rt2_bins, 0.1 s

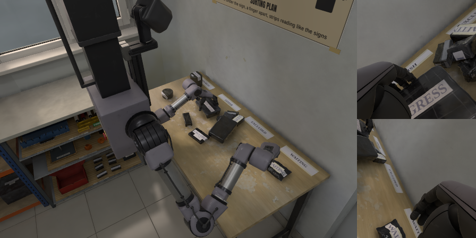R 518 -330 156, 31 2 -95, 75 61 25, 29, tips 15 25 125, 22 69 125, 5 69 125, -11 40 66, -27 37 60. L 582 257 40, 4 -1 -100, -99 9 -4, 96, tips 15 12 123, 26 -110 122, 5 -108 125, -16 -109 120, -39 -99 105. Base. Camera -110 -826 1075, 30 69 -66, 88 -47 -9

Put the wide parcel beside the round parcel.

0 128 128 128 128 128 128 177 128 128 128 128 128 128 128 128 128 128 128 128 128 128 128 128 129 143 128 128 128 15 128 129 129 127 129 129 128 130 129 128 128 128 128 128 128 128 128 128
